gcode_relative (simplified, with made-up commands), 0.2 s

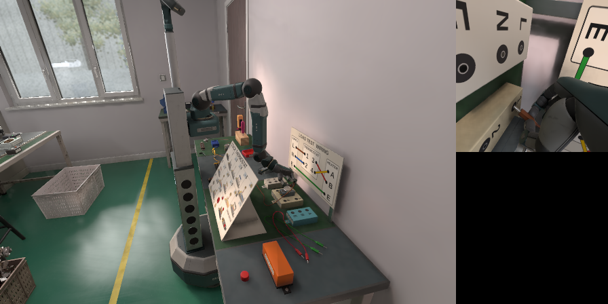R 407 -461 860, -4 -84 -54, 100 -3 -3, 1, tips 17 34 106, 19 54 108, 6 45 63. Base. Camera -170 -1275 1491, 26 88 -40, 95 -30 -4

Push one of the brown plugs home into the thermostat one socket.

G91 G1 X0.5 Y1.2 Z0.4 A0.0 B0.0 C0.0 S0.0
